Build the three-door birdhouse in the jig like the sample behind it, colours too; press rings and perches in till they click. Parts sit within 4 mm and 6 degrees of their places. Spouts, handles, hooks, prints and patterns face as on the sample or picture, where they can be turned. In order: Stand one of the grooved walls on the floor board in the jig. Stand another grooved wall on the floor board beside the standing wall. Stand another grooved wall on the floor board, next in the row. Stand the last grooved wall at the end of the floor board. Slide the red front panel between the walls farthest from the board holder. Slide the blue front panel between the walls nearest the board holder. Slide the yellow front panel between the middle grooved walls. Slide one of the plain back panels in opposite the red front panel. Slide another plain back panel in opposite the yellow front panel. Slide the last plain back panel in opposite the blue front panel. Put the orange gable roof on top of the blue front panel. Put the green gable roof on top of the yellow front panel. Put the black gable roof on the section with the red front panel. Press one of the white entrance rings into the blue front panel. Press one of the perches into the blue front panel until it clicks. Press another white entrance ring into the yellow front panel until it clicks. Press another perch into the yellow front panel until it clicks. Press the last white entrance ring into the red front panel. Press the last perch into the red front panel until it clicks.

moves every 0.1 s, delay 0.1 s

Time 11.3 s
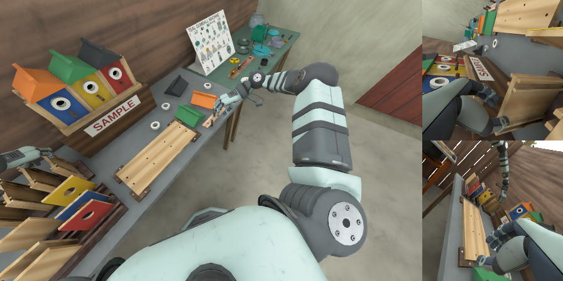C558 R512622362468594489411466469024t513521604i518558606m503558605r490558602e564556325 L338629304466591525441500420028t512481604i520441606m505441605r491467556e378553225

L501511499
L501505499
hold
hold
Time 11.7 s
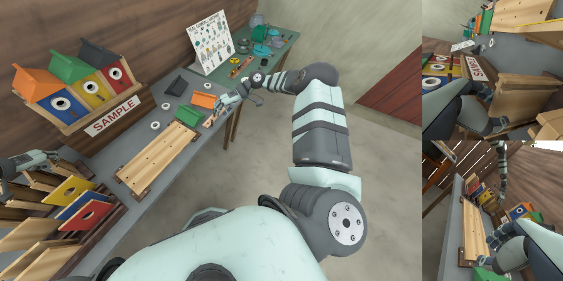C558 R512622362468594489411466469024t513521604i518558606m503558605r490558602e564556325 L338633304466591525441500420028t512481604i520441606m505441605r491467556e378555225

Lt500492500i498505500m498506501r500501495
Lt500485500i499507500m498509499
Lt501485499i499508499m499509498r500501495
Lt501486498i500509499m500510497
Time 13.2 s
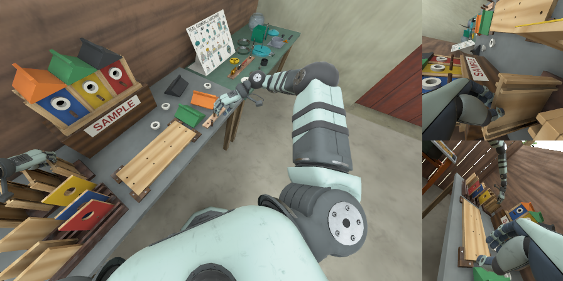C558 R512622362468594489411466469024t513521604i518558606m503558605r490558602e565556325 L338631303466591525441500420004t513466604i518449606m504449605r491468550e378554225

L511472502499498499500
L523468504498495498500
L537473507497492496500
L547482510497489494500e508480493
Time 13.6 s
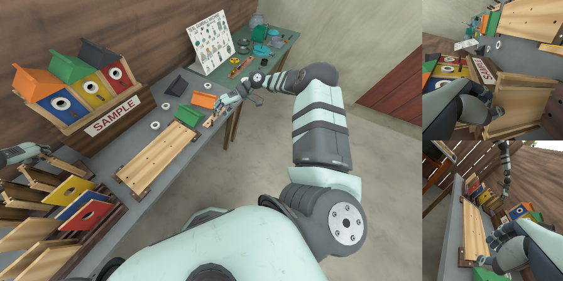C558 R512622362468594489411466469024t513521604i518558606m503558605r490558602e564556325 L347620306468592521446500416004t514465604i518448606m504450605r491468550e381544222

L552487512496488493500e508483497
L552488513496489493500
L552488514496490494500
L552488516497491495500
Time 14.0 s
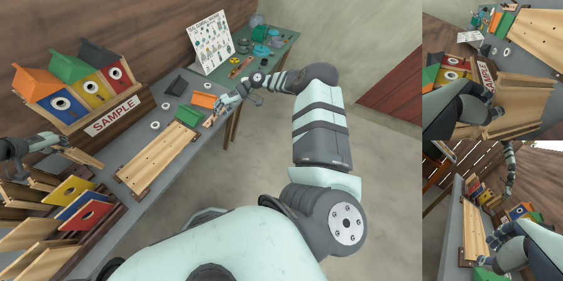C558 R512622362468594489411466469024t513521604i518558606m503558605r490558602e564556325 L369614311474596510461499408004t515465604i518447606m504450605r491468550e385537223

L551489519497494496500
L550491522497496497500
L549492525497499498500
L548493527
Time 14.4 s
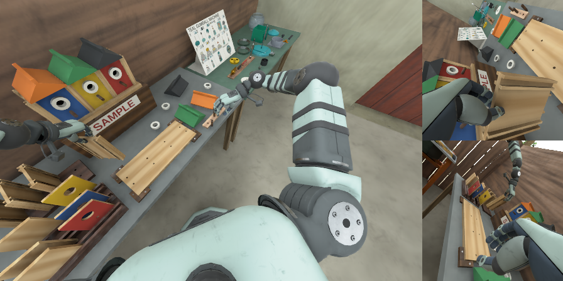C558 R512622362468594489411466469024t513521604i518558606m503558605r490558602e564556325 L390610320477597504467496406004t515465604i518447606m504450605r491468550e392529233

L546493529498503500500e520491535
L545494531498505500500e522494537
L544495533498506501500e525496538
L543496534499507502500
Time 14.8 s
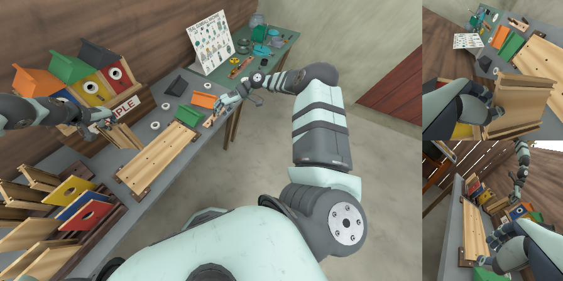C558 R512622362468594489411466469024t513521604i518558606m503558605r490558602e564556325 L409607333477597502462493408004t515465604i518447606m504450605r491468550e401526248

L543497533499508502500
L544498533499508502500
L544502532501508503500
L544506531503509503500
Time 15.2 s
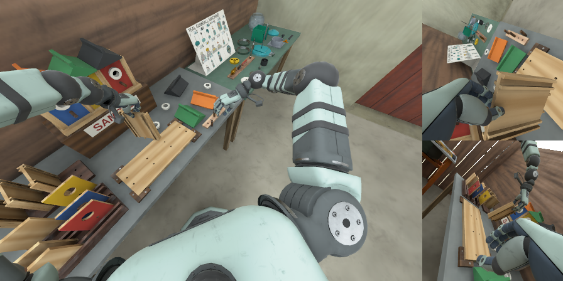C558 R512622362468594489411466469024t513521604i518558606m503558605r490558602e564556324 L427607348473596504452490413004t515465604i518447606m504450605r491468550e414527263

L543511529505509503500
L543515527506509503500
L543520526507510504500
L542522525509510504500
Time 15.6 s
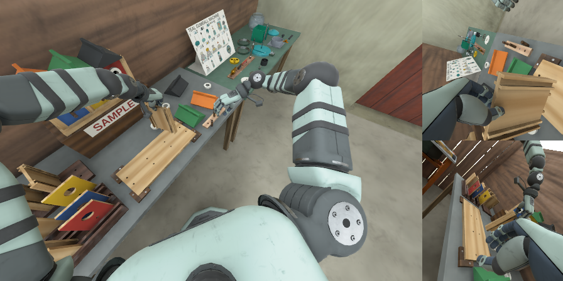C558 R512622362468594489411466469024t513521604i518558606m503558605r490558602e564556324 L445612361470594515441493420004t515465604i518447606m504450605r491468550e426533275

L539522522509509503500e521524522
L533521519507508502500e517524518
L520520511505505502500e512520513
L509517504
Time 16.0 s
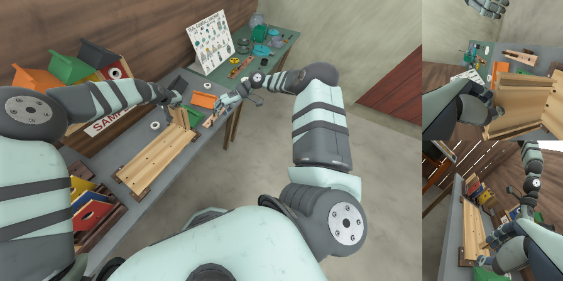C559 R512622362467594489411466469024t513521604i518558606m503558605r490558602e564556324 L458621369468591527432498427004t515465604i518447606m504450605r491468550e434542282

L501510500501501500500
hold
hold
hold
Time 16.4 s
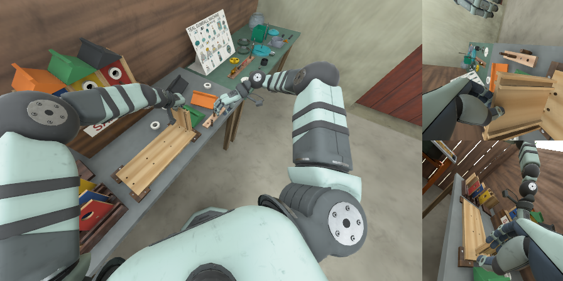C558 R512622362467594489411466469024t513521604i518558606m503558605r490558602e564556324 L459624370468591528431499427004t515465604i518447606m504450605r491468550e434544283

R500501499
hold
hold
L499500498
hold
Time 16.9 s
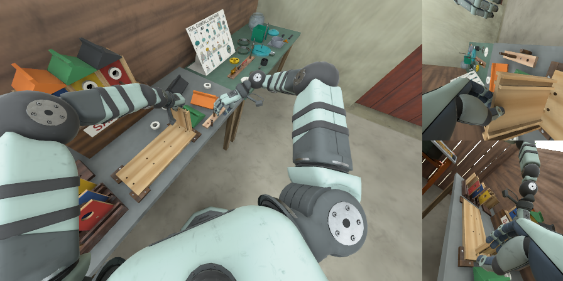C558 R512622362467594489411466469024t513521604i518558606m503558605r490558602e564556324 L459624370468591528431499427004t515465604i518447606m504450605r491468550e434543283

hold
hold
L499504500499502500500
L498508501498504500500
L498510502498505500500
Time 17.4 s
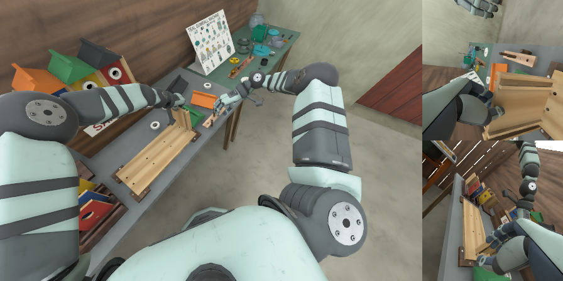C558 R512622362467594489411466469024t513521604i518558606m503558605r490558602e564556324 L458624370469591528430498428004t515465604i518447606m504450605r491468550e433545283

L499508502498505499500
L500505500
hold
hold
